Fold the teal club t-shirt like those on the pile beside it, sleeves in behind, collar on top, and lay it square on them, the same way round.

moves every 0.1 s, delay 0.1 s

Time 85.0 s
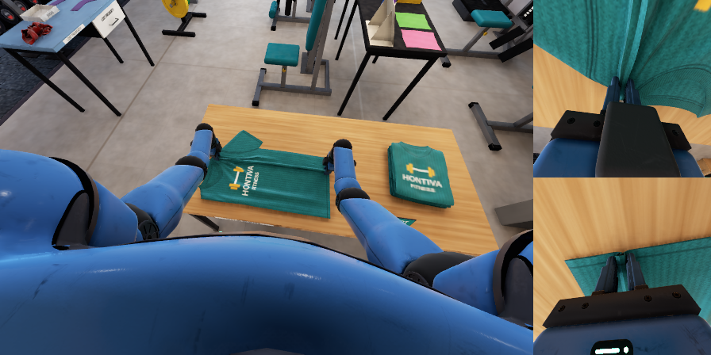C564 R580719366500600501486501401018e564632293 L425720388501600501486501401013e436625318

hold
R499504499499500500494 L501503500499500500497
hold
hold
L500503499
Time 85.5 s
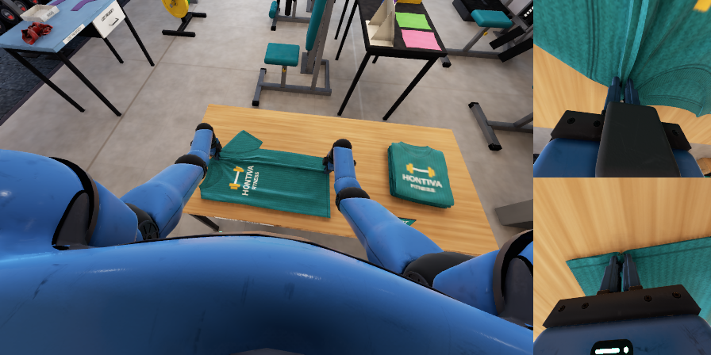C564 R580720366500600500486500401010e564632293 L425720388501600500486500401011e436624319

R500504499500500501497 L500503499500500500497
R500504499500500501497 L500503499500500500497
hold
R500504500500500500497
hold
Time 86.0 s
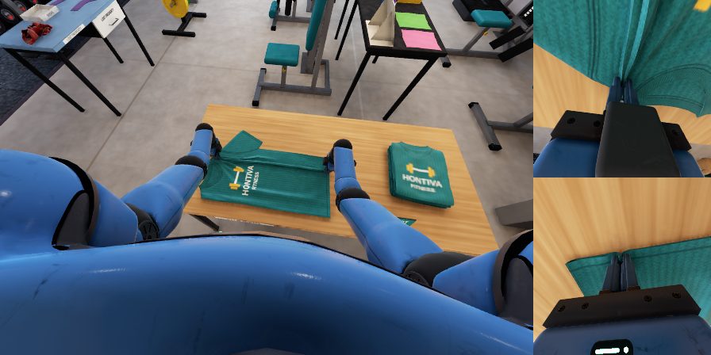C564 R580719366500600500486500401004e564632293 L425720388501600500485500401008e436625318

hold
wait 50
R500500498 L500500498
R499496496 L500495496
R499491494 L499490494
R499486492 L498487492
